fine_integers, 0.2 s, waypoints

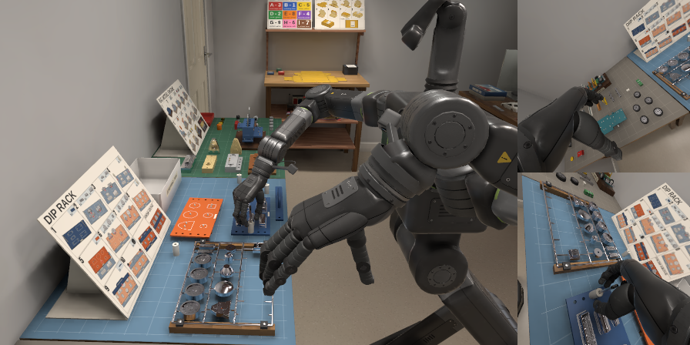R 424 -176 53, 0 0 -100, 71 71 0, 32, tips 15 23 124, 24 70 125, 6 70 125, -10 40 66, -22 39 60. L 304 473 371, 0 0 -100, -100 0 0, 96, tips 15 12 123, 21 -106 124, 4 -106 125, -13 -107 122, -28 -104 102. Base. Camera 365 869 687, 3 -91 -42, -100 -3 0
42352,-17583,5325,-11994,-29013,-23,3196,1510,2343,12432,2352,7048,12497,631,7029,12492,-1025,4049,6616,-2171,3880,5988,30423,47293,37064,-22219,22188,-62,9600,1503,1199,12309,2112,-10565,12424,399,-10618,12530,-1256,-10691,12154,-2815,-10436,10223,0,0,0

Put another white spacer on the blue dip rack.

44510,-17913,6908,-12628,-28753,-19,2851,1509,2443,12432,2352,6933,12497,631,6929,12492,-1025,3949,6616,-2071,3880,5988,30391,47284,37075,-22221,22191,-61,9600,1502,1199,12309,2112,-10565,12424,398,-10618,12530,-1257,-10691,12154,-2816,-10436,10223,-4,-14,0
